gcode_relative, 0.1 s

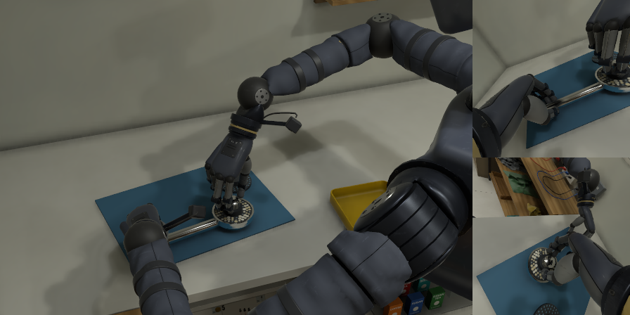R 498 21 62, 0 -1 -100, -6 100 -1, 36, tips 15 21 124, 24 72 125, 6 72 125, -10 40 63, -21 39 57. L 568 169 25, 7 -41 -91, -87 41 -26, 13, tips 15 -31 124, 21 -58 125, 5 -60 124, -12 -60 121, -28 -56 109. Base. Camera -128 863 926, 48 -65 -58, -80 -60 0

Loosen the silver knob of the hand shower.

T1 G91 G1 X-0.3 Y-0.1 Z0.4 A-0.1 B-0.2 C-7.0 S36.3
T1 M100 (ring) 0.0 -0.1 1.2
T1 M100 (little) -0.1 -0.7 1.1
T2 G91 G1 X0.0 Y0.0 Z0.0 A0.0 B0.0 C0.0 S0.1
